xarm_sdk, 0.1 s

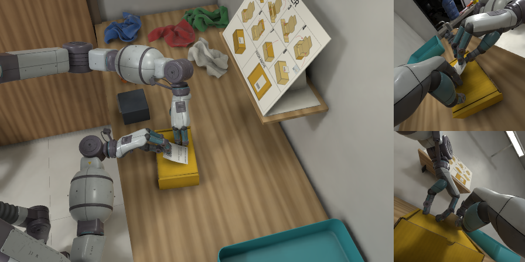R 674 14 117, 80 -20 -57, 55 -13 82, 0, tips 22 51 153, 30 67 154, 6 66 154. L 742 79 90, 1 0 -100, 12 99 0, 26, tips 21 -35 153, 30 -81 154, 6 -81 154. Base. Camera 571 -813 1239, 16 61 -78, 96 -26 0
right.set_servo_cartesian([673.6, 13.8, 116.6, 124.8, 0.1, 76.2])
right.set_gripper_position(0)
right.move_thumb(22.0, 51.2, 152.7)
right.move_index(30.3, 67.0, 153.9)
right.move_middle(6.1, 66.5, 154.0)
left.set_servo_cartesian([742.1, 78.7, 89.7, 179.9, 0.4, 173.3])
left.set_gripper_position(185)
left.move_thumb(21.2, -34.8, 153.3)
left.move_index(30.0, -80.8, 154.4)
left.move_middle(5.8, -81.4, 154.4)
base.move(0.0, 0.0, 0.0)

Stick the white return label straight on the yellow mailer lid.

right.set_servo_cartesian([676.6, 13.8, 120.6, 124.8, 0.2, 76.2])
right.move_thumb(23.7, 67.2, 146.6)
right.move_index(29.6, 56.8, 149.8)
right.move_middle(6.6, 61.3, 151.8)
left.set_servo_cartesian([742.2, 78.3, 83.8, 180.3, 0.2, 173.3])
left.set_gripper_position(189)
left.move_thumb(21.3, -34.6, 153.5)
left.move_index(29.9, -80.9, 154.4)
left.move_middle(5.9, -81.4, 154.3)
base.move(-0.1, 0.0, 0.0)
